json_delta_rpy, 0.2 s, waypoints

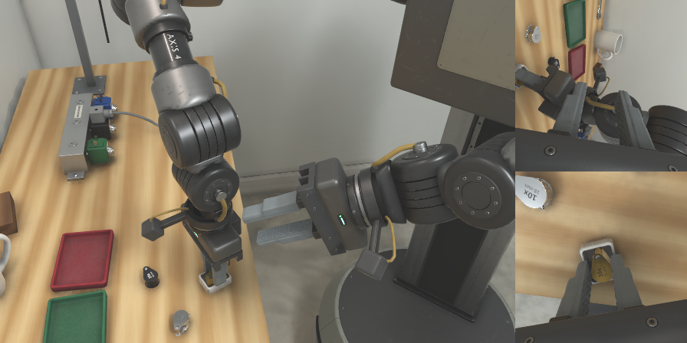R 500 -279 29, 0 0 -100, -38 -92 0, 23. L 523 -172 229, 45 -79 -42, 18 -39 90, 32. Camera 868 71 692, -61 -44 -66, -58 81 0

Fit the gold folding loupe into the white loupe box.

{"right": {"position": {"x": 0.1, "y": -0.1, "z": -0.2}, "grip": 0.34}, "left": {"position": {"x": 0.0, "y": -0.1, "z": 0.0}, "rotation": {"roll": 0.0, "pitch": -0.1, "yaw": 0.0}}}
